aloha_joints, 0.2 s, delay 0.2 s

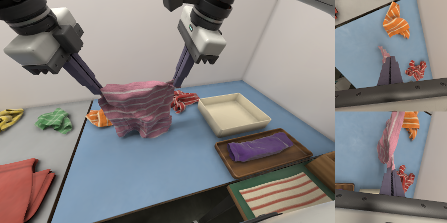R joints 123 44 -91 106 105 -86 -28, 475 -140 256, 34 18 -92, 94 0 35, 2. L joints 143 28 -121 97 -55 68 129, 495 96 254, 30 -16 -94, 90 -28 34, 2. Torso joints 222. Base. Head -15 42. Camera 151 -22 438, 72 -19 -67, -26 -97 0
[2.494, 0.487, -2.112, 1.687, -0.959, 1.189, 2.243, 0.02, 2.141, 0.764, -1.589, 1.846, 1.840, -1.497, -0.487, 0.02, 0.222, 0.000, 0.000, 0.000, -0.263, 0.732]

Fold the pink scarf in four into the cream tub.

[2.587, 0.523, -2.126, 1.673, -0.937, 1.232, 2.387, 0.04, 2.208, 0.683, -1.582, 1.720, 1.864, -1.565, -0.480, 0.00, 0.223, 0.000, 0.000, 0.000, -0.264, 0.732]
